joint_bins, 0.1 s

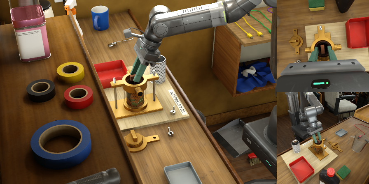R joints 22 24 78 8 55 -19, 559 -247 1053, 41 -5 -91, -11 -99 0, 32. Torso joints 396. Base. Camera 1020 999 1959, -28 -75 -59, -93 37 -3

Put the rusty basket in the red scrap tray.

128 128 128 128 128 128 74 128 128 128 128
